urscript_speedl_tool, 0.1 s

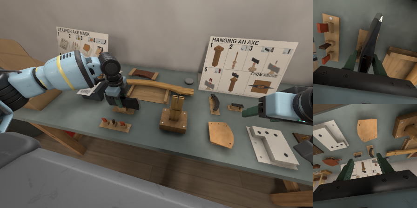R 298 265 191, 11 87 47, -98 0 22, 64. L -174 426 394, 1 100 0, 21 0 98, 41. Base. Head 15 48. Camera 483, 0 75 67, 100 0 0

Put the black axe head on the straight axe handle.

speedl(in_tool([0.000, -0.003, -0.001, 0.00, 0.00, 0.00]), a=5) # right
rq_move(107) # right
speedl(in_tool([0.000, 0.000, 0.000, 0.00, 0.00, 0.00]), a=5) # left
rq_move(160) # left
set_base([0.000, 0.000, 0.00])
set_head([0.00, 0.00])
